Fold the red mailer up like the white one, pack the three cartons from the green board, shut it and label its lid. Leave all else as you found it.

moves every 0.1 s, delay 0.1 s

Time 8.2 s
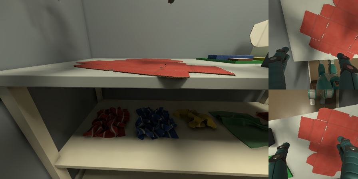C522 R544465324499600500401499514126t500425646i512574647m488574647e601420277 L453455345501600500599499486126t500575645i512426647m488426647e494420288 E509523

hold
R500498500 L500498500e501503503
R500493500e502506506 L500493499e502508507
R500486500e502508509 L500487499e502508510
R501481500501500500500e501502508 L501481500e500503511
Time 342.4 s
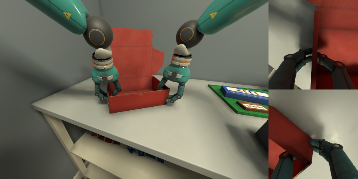C528 R537554331493600506584509446004t500481647i512500637m488503644e585453284 L475551332492596527597501524003t500512645i512492646m488492645e428451285 E500528

L499509500
L499511500
L499512500
hold
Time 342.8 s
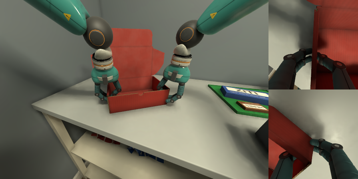C528 R537554331493600506584509446004t500480647i512500637m488503644e585453284 L475551332492596528597501524003t500511644i512491646m488491645e428451285 E500528

hold
L499509499
L499507499
L499505499
L499503499
hold
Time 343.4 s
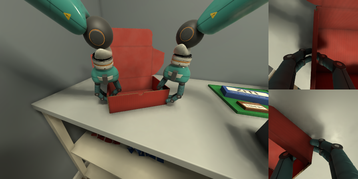C528 R537553331493600505584509446004t500480647i512500637m488503644e585453284 L475551332492596527597501524003t500512644i512491646m488491645e428451285 E500528

hold
Lt500486494i500509497m500508497
Lt500495498i500503499m500503499
Lt500501500i500499500m500499500
Lt500502500i500498500m500498500
Lt500503500i500496500m500496500
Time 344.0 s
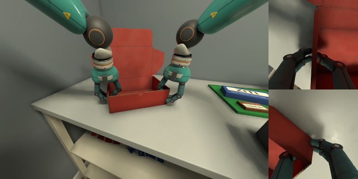C528 R537553331493600505584509446004t500480647i512500637m488503644e585452284 L475551331492596527597501524007t500514645i512490646m488490645e428451285 E500528

L500503500t500503500i500495500m500495500
Lt500507500i500490500m500491501
L500501500t500508500m500492501
Lt500508500
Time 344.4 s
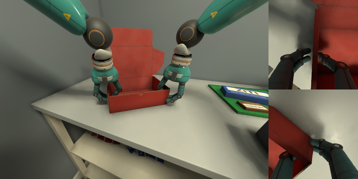C528 R538553331493600505584509446004t500480647i512500637m488503644e585452284 L475551331492596527597501523022t500522645i512482646m488483646e428451285 E500528

Lt500505500
hold
Lm500499500
Lt500499500
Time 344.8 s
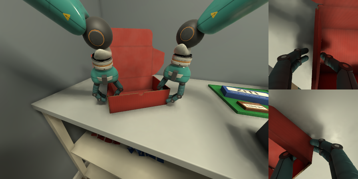C528 R538553331493600505584509446004t500480647i512500637m488503644e585452284 L475551331492596527597501523031t500527645i512479646m488479646e428451285 E500528

Lt500498500
L500500500t500497500
Lt500497500
Lt500496500
hold
Lt500496499
